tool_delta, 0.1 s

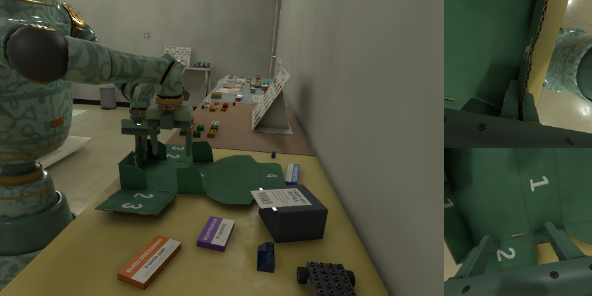R -123 287 773, 1 100 8, 100 -1 -9, 80. L -241 364 909, 2 99 -16, -99 4 9, 3. Base. Camera 1176, 2 33 94, 100 -5 0

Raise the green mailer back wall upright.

R508457489499502500500 L500500500500500500497 B500500500
